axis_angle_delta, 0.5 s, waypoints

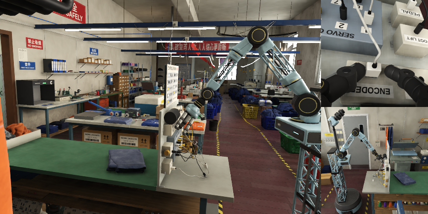R 810 -84 343, 61 2 -79, -1 100 1, 29, tips 0 -26 175, 30 110 169, 0 26 178, -30 110 169. Base. Camera 876 1412 702, 4 -99 -15, -100 -5 3

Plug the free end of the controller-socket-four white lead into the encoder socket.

position: -1.7 0.1 -0.3; rotation: 0.01 0.91 -0.42 11.7; gripper: 3.5; thumb: 0.0 -0.6 0.1; index: 0.0 1.4 -1.1; middle: 0.0 0.1 0.0; ring: 0.0 1.5 -1.2
base: 0.0 0.0 0.0
